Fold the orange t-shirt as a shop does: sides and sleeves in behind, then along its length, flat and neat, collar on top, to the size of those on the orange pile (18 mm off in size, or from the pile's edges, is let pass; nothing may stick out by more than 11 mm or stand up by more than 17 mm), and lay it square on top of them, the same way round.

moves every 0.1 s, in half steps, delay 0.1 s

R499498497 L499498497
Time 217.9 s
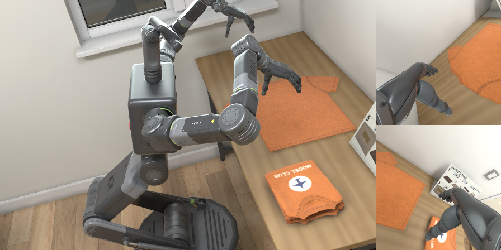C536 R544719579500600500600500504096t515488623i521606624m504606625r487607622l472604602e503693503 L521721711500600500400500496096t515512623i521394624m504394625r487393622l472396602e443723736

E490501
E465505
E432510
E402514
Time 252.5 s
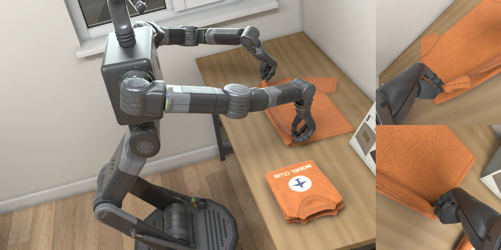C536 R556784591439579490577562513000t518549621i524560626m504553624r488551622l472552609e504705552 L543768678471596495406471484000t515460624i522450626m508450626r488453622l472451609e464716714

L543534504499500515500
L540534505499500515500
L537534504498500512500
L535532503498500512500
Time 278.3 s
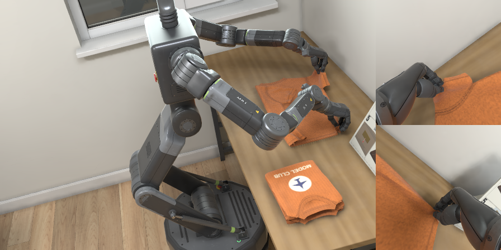C536 R602785599509600501598491516000t515540624i521553626m505549626r488547622l473549609e527725531 L604773686509600502402510484000t515460625i522447626m505449626r487453622l472451609e506726718

R488490500502500486500 L447464492502500486500e462506539
R486492498502500486500 L443468491502500486500
R484494498502500484500 L439474490502500486500
R484494498502500484500 L435478490502500484500
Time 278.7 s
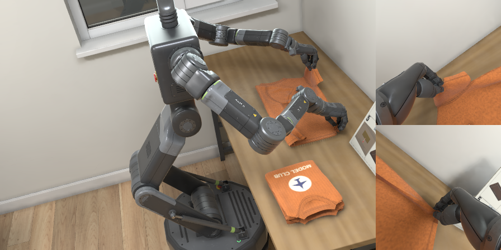C536 R600784599518598503597482516000t515540624i521553626m505549626r488547622l473549609e524727528 L593766685519598503403519484000t515460625i522447626m505449626r487453622l472451609e498728726

R482494497502500484500 L433482490502500484500t505460479
R484496498503500482500 L433492490502500484500
R484498498503500480500 L433502489503500482500
R484502498503500480500 L435514490503500482500e445518518
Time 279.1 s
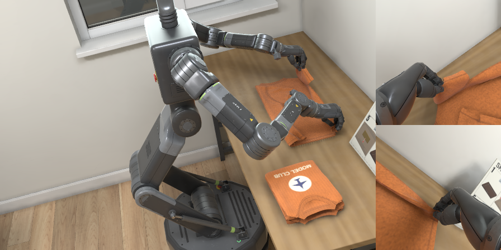C536 R597783598530595505594470516000t515540624i521553626m505550626r488547622l473549609e519730526 L581763683530595505406530484000t515460625i522447626m505449626r487453622l472451609e488731731

R482502497503500482500 L439520490503500482500
R484504498503500482500 L443524491503500482500
R486502498503500482500e479512495 L445528491503500482500
R488504498502500484500 L449532492503500482500
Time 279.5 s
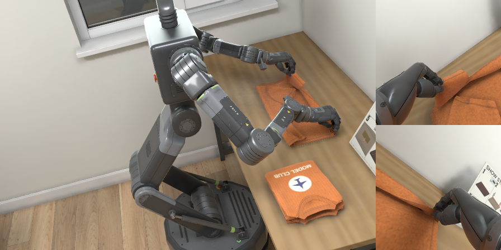C536 R595783598541591507590458515000t515540624i521552626m505550626r488547622l473549609e513733524 L570767681542591507411542485000t515459625i522447627m505448626r487453622l472451609e476735733

R490504498502500486500 L455534493502500484500
R490506498502500486500 L459534492502500486500
R490504500502500488500 L462532494502500486500
R492504501502500490500 L466530495502500488500
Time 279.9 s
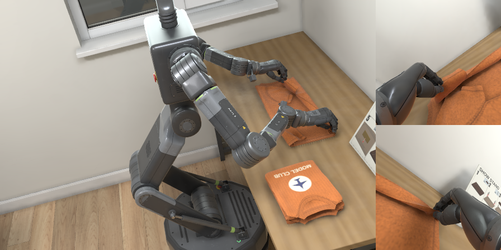C536 R593784597550586508585449514000t515540624i521552626m505550626r488547622l473549609e510736523 L561773679551585509416552486000t515459625i522447627m505448626r487453622l472451609e466739733

R494504499501500492500 L470528495502500490500
R494506499501500492500 L476526496501500492500e480506499
R496504499501500492500 L478524497501500492500
R496504499 L482520497501500494500
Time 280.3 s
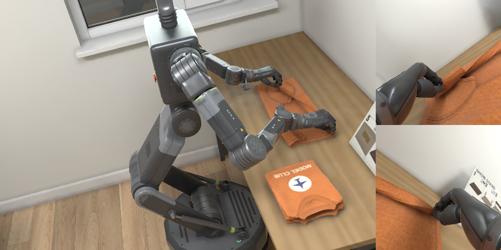C536 R592785597555583509582444514000t515540624i521552626m505550626r488547622l473549609e507738523 L555779678557582510420558486000t515459625i522447627m505448626r487453622l472451609e460741732

R498502498501500496500 L484518498501500494500
R498502498 L486516498
R498502500501500496500 L490512498501500496500
L494506499
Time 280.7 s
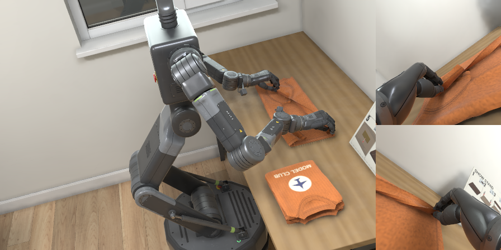C536 R591786597557582510580442513000t515540624i521552626m505550626r488547622l473549609e505739524 L552782678560579510422561487000t515459625i522447627m505448626r487453622l472451609e457742731

hold
L500500500
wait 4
R502500498 L502500500
hold
hold
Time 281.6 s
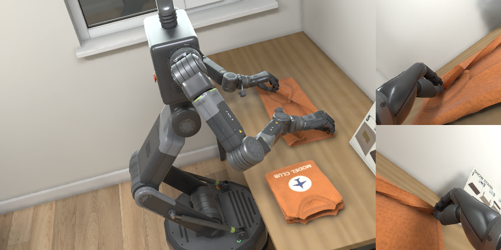C536 R591786597558581510580441514000t515540624i521552626m505550626r488547622l473549609e505739524 L552783678561579510422561487000t515459625i522447627m505448626r487453622l472451609e456743730

R500500500 L502498500
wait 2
R500496500499500506500t504531484i498481491m500491494r499503501l499502501 L502496500499500504500t504465482i497521490m500510494r500498500l500498500
R498494500498500512500t502512494i500497497m499505498r499508500l497512502 L502494500498500510500t502486493i498504498m499498498r499489501l498491501
R498492500498500514500t500488500i499514500m499516499r499526502l499523501 L502494502498500514500t500511499i499488499m499486500r499479501l498480501
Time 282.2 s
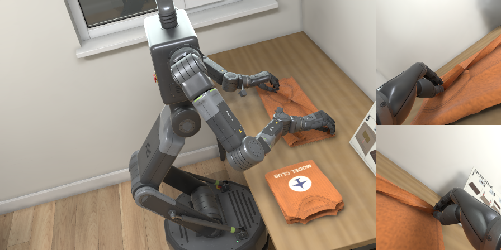C536 R591786597557582510581442514000t515540624i522552626m504550626r488547622l473549609e505739524 L552783678560579510422561487000t515459625i522446627m505448626r487453622l472451609e456743730

R498494500498500514500t499478501i499518500m500518500r499527501l501524499 L502494502498502516500t500521500i500483499m500481500r500478500l499480500
R498494500498500516500t500475501i499520499m501515500r501517499l502515499 L502494502498502516500t500524500i500482498m500482499l502485499
R498494500497500518500t500487500i500511499m500511500l501507499 L502496500497500518500t500513500i500490499m500491499
R498494500497500520500t500496500i500504500m500506500 L500498500497500520500t500503500i500497500m500498500l501496499
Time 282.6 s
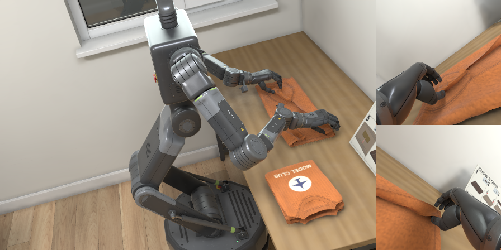C536 R590785597549587508586451514032t515523624i521570626m504568625r487574623l472575609e508736522 L553782678552585508416552486031t515476625i521430625m504430625r487429622l471429610e458741732

R498496500497500520500 L502496500497500520500
R498494500497500520500 L500496500497500522500
R500494502497500522500t500501500 L500496500496500524500i500501500
R500496502496500524500 L498498500496500526500
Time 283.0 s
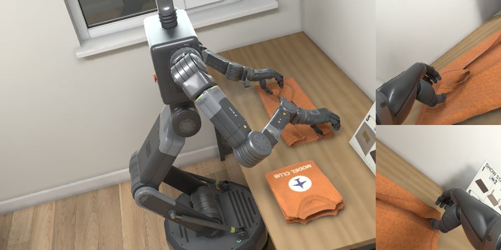C536 R590785597537593506592463515041t515518624i521574626m504574625r488574622l472577609e512733522 L552782678539592506410540485037t515479625i521427625m504427625r487428622l472426609e462740733

R502496500496500524500e532476503 L498498500496500528500
R502496500496500526500 L498498500495500530500
R502496500496500526500 L498496500496500528500e534484505
R500496500497500518500 L498496500497500518500
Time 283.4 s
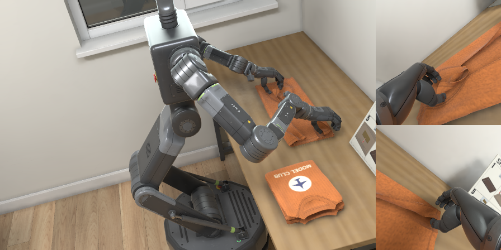C536 R589784597521598503596479516040t515519624i521574626m504574625r488574622l472577609e517729523 L551783678522598503404522484036t515479625i521428625m504428625r487428622l472426609e467738734

hold
hold
hold
hold
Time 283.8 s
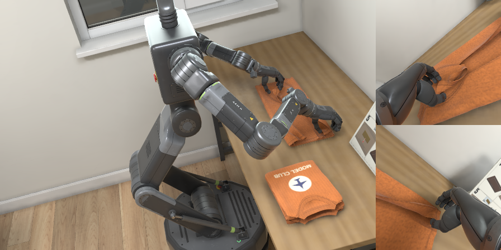C536 R589784597513599502598487516040t515519624i521574626m504574625r488574622l472577609e519727523 L551782677514599502402514484036t515479625i521428625m504428625r487428622l472426609e470736735

hold
R502496502499500508500 L506496499499500508500
R505494505498500516500 L512492500498500516500
R509490505497500522500 L518490501496500524500
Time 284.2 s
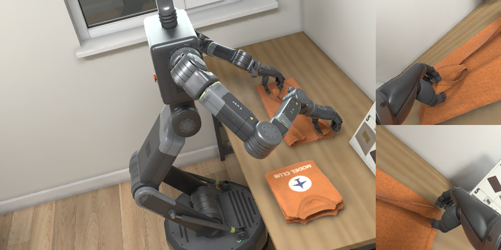C536 R589784597510599502598490516040t515519624i521574626m504574625r488574622l472577609e520727524 L551782677511599502402511484036t515479625i521428625m504428625r487428622l472426609e471736735

R510492504496500526500 L518492503498500526500
R509490505495500530500 L518492501498500526500
R507490507495500530500 L518494501496500528500
R505492505495500530500 L516494499496500526500
